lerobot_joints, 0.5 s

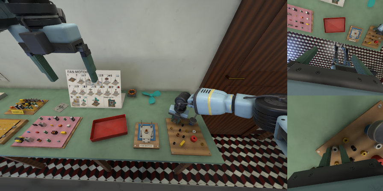R joints 101 29 -115 78 -90 62 -105, 532 -205 26, 0 -1 -100, -42 -91 1, 27. L joints 130 44 -74 108 118 -115 72, 377 212 463, 0 0 -100, 0 -100 0, 110. Torso joints 479. Base. Head 2 42. Camera 146 3 607, 74 3 -67, 3 -100 0
{"right_j1.pos": 100.7, "right_j2.pos": 29.4, "right_j3.pos": -114.7, "right_j4.pos": 78.4, "right_j5.pos": -89.6, "right_j6.pos": 62.4, "right_j7.pos": -105.3, "right_grip.pos": 25, "left_j1.pos": 129.9, "left_j2.pos": 44.4, "left_j3.pos": -73.5, "left_j4.pos": 107.6, "left_j5.pos": 118.4, "left_j6.pos": -114.5, "left_j7.pos": 72.2, "left_grip.pos": 100, "t1.pos": 479.0, "forward.pos": 0.0, "left.pos": 0.0, "turn_left.pos": 0.0, "pan.pos": 1.9, "tilt.pos": 42.1}

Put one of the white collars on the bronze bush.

{"right_j1.pos": 101.9, "right_j2.pos": 29.9, "right_j3.pos": -114.4, "right_j4.pos": 79.6, "right_j5.pos": -89.3, "right_j6.pos": 63.4, "right_j7.pos": -104.8, "right_grip.pos": 10, "left_j1.pos": 129.9, "left_j2.pos": 44.4, "left_j3.pos": -73.5, "left_j4.pos": 107.6, "left_j5.pos": 118.4, "left_j6.pos": -114.5, "left_j7.pos": 72.2, "left_grip.pos": 100, "t1.pos": 479.1, "forward.pos": 0.1, "left.pos": -0.1, "turn_left.pos": 0.0, "pan.pos": 1.9, "tilt.pos": 42.1}
